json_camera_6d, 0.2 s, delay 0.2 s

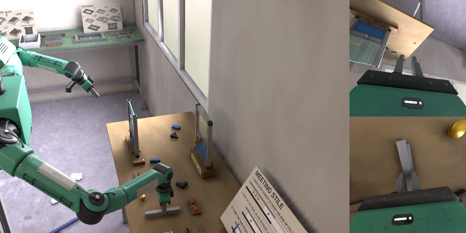R -51 421 1726, 1 87 50, -21 -49 85, 19. L -442 -122 2135, 48 59 65, -49 -43 76, 21. Base. Camera 1253, -1 -87 -50
{"right": {"position": [-0.051, 0.421, 1.726], "rotation": [-0.978, 0.111, -0.178, -0.209, -0.487, 0.848], "gripper": 0.019}, "left": {"position": [-0.442, -0.122, 2.135], "rotation": [-0.728, 0.680, -0.084, -0.490, -0.431, 0.758], "gripper": 0.021}, "base": [0.000, 0.000, 0.000]}

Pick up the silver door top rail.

{"right": {"position": [-0.051, 0.398, 1.712], "rotation": [-0.978, 0.112, -0.178, -0.210, -0.487, 0.848], "gripper": 0.000}, "left": {"position": [-0.442, -0.122, 2.135], "rotation": [-0.728, 0.680, -0.084, -0.490, -0.431, 0.757], "gripper": 0.021}, "base": [0.000, 0.000, 0.000]}
